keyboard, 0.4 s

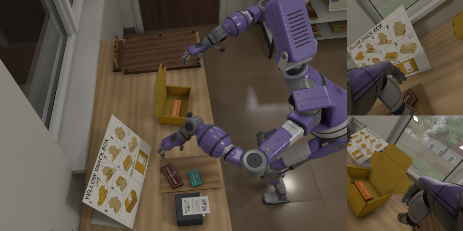R 0 1266 1309, -36 93 -11, -89 -37 -27, 27, tips 15 26 124, 21 68 126, 4 68 125, -13 68 121. L -103 1312 789, 0 100 0, 98 0 18, 70, tips 15 -4 125, 21 -89 126, 4 -89 125, -13 -90 122. Base. Camera 1429, -6 80 60, 100 7 0

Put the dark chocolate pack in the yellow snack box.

R> x1 L> a5 f27 s66 q14 x1
